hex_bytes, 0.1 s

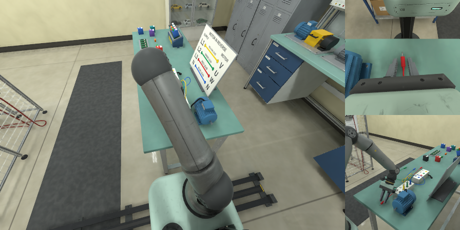R 61 630 388, 20 77 -61, -95 0 -32, 28. Camera 653, 0 80 60, 100 0 0

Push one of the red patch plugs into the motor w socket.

7F6800813800800800BF8
